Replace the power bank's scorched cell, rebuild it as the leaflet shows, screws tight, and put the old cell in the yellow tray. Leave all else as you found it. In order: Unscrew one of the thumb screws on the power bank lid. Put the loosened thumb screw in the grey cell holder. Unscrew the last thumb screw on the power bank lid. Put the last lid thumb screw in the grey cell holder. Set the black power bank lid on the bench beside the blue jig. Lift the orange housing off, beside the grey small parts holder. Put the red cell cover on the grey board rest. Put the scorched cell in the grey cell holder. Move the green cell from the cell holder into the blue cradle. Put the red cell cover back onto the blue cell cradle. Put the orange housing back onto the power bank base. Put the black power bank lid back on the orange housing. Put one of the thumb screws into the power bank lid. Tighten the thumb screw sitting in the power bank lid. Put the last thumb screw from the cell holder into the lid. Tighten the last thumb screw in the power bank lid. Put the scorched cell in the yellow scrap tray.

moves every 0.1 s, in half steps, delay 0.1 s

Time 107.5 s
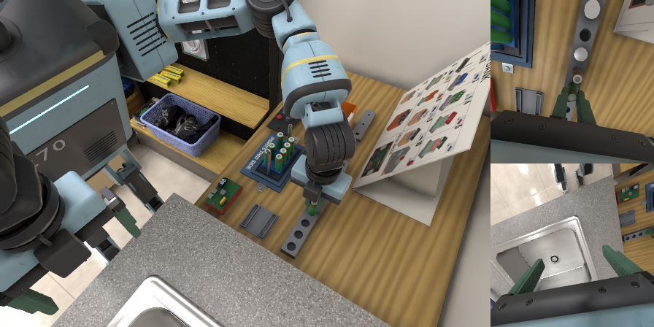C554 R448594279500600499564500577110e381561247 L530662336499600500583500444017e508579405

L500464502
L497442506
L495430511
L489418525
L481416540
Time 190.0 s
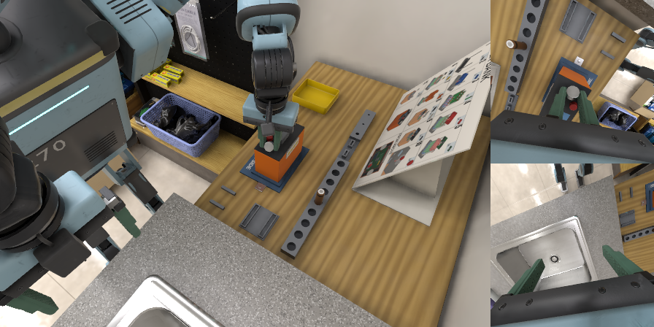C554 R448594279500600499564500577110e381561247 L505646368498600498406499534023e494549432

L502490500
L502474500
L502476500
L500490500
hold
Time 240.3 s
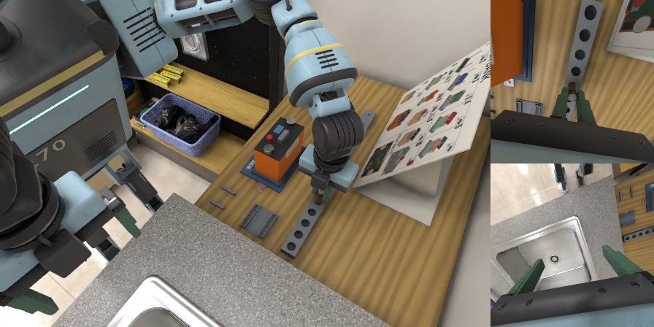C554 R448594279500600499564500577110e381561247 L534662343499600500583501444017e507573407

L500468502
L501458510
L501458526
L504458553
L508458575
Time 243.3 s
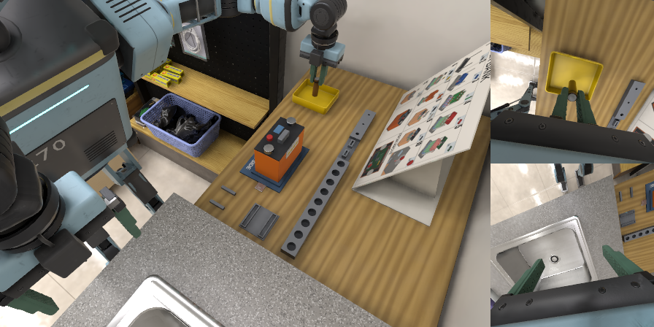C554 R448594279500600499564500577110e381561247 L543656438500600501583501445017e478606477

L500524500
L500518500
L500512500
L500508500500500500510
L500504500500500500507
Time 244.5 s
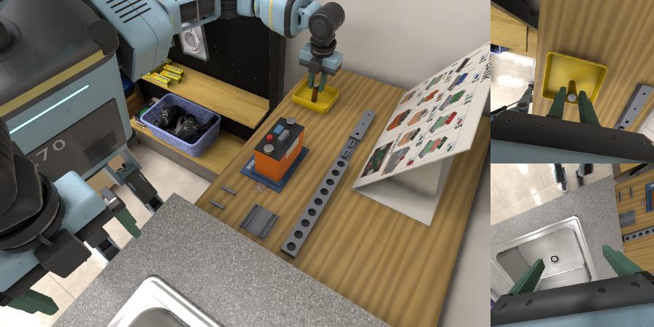C554 R448594279500600499564500577110e381561247 L544662438500600502583501445024e478607477

L500480500
L498456500
L496432498
L494418495500500500540
L489404491500500500540
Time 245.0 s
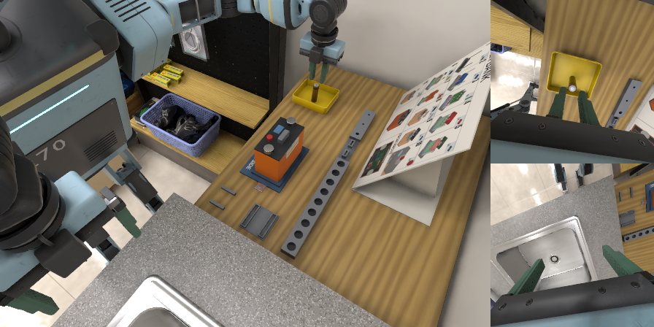C554 R448594279500600499564500577110e381561247 L543648437501600501583500445033e478606477

L483398488500500500540
L479406486500500500540
L480424484500500502540
L482452484502500502533
L485476488
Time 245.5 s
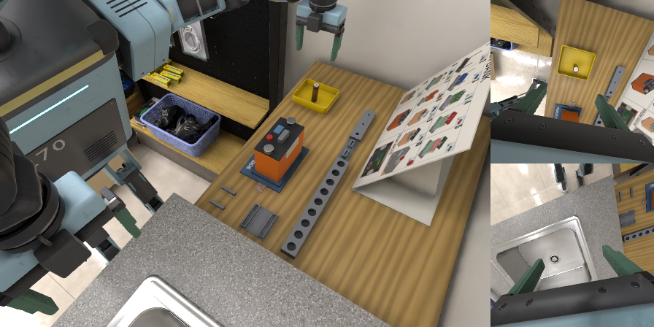C554 R448594279500600499564500577110e381561247 L539627434501600501583500445098e480602475

hold
hold
hold
hold
hold
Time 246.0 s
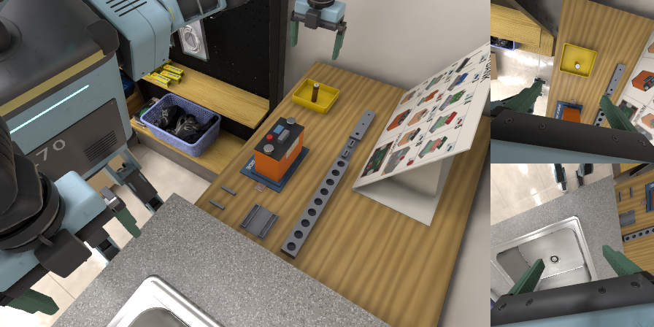C554 R448594279500600499564500577110e381561247 L537625433500600502583501445110e481601475

hold
hold
hold
hold
hold
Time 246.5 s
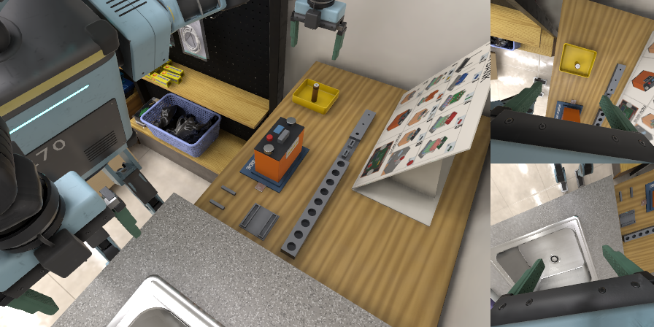C554 R448594279500600499564500577110e381561247 L537625433500600502583501445110e481600475

done
